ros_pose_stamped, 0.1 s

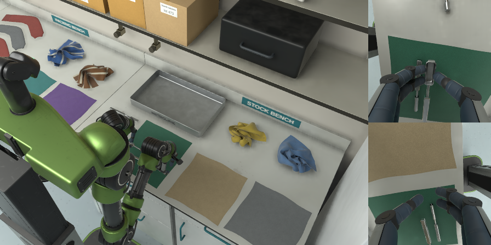R 393 -197 98, 1 0 -100, -100 8 -1, 21, tips 0 -20 146, 12 19 147, -12 19 146. L 424 47 64, -2 -3 -100, 100 5 -2, 12, tips 0 15 145, 12 -14 146, -12 -14 146. Base. Camera -282 -729 1437, 53 35 -77, 54 -84 -1
right_pose: {position: {x: 0.3925, y: -0.1974, z: 0.0976}, orientation: {x: -0.677, y: 0.736, z: -0.001, w: 0.002}}
right_gripper: {position: 0.0215}
right_thumb: {thumb_x: 0.0000, thumb_y: -0.0199, thumb_z: 0.1457}
right_index: {index_x: 0.0115, index_y: 0.0186, index_z: 0.1467}
right_middle: {middle_x: -0.0115, middle_y: 0.0187, middle_z: 0.1463}
left_pose: {position: {x: 0.4241, y: 0.0466, z: 0.0644}, orientation: {x: 0.691, y: 0.723, z: -0.015, w: 0.003}}
left_gripper: {position: 0.0120}
left_thumb: {thumb_x: 0.0000, thumb_y: 0.0149, thumb_z: 0.1447}
left_index: {index_x: 0.0115, index_y: -0.0141, index_z: 0.1458}
left_middle: {middle_x: -0.0115, middle_y: -0.0143, middle_z: 0.1461}
base: {forward: 0.0000, left: 0.0000, turn_left: 0.000}

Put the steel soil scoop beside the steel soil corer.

right_pose: {position: {x: 0.3926, y: -0.1972, z: 0.0977}, orientation: {x: -0.677, y: 0.736, z: -0.001, w: 0.003}}
right_thumb: {thumb_x: 0.0000, thumb_y: -0.0198, thumb_z: 0.1458}
right_index: {index_x: 0.0115, index_y: 0.0188, index_z: 0.1466}
right_middle: {middle_x: -0.0115, middle_y: 0.0188, middle_z: 0.1462}
left_pose: {position: {x: 0.4144, y: 0.0229, z: 0.0457}, orientation: {x: 0.706, y: 0.708, z: -0.021, w: 0.005}}
left_gripper: {position: 0.0003}
left_thumb: {thumb_x: 0.0000, thumb_y: -0.0045, thumb_z: 0.1363}
left_index: {index_x: 0.0115, index_y: 0.0033, index_z: 0.1382}
left_middle: {middle_x: -0.0115, middle_y: 0.0042, middle_z: 0.1381}
base: {forward: 0.0002, left: 0.0001, turn_left: 0.000}
